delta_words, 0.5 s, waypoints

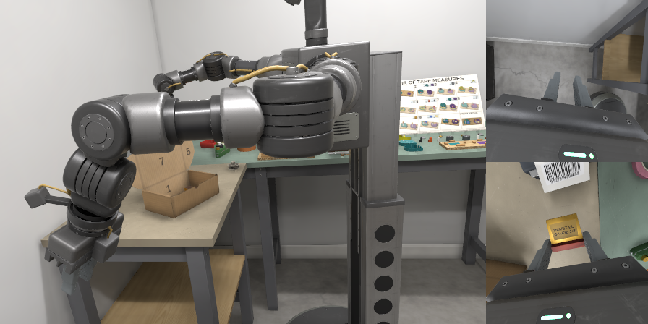R -353 371 1500, 0 100 0, 16 0 99, 59. L -305 325 485, -45 88 15, 32 0 95, 26. Base. Camera 1365, -3 30 95, 100 10 0

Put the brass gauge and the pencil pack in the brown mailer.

R left 5 up 110 near 50 close 6 L right 0 B500500500
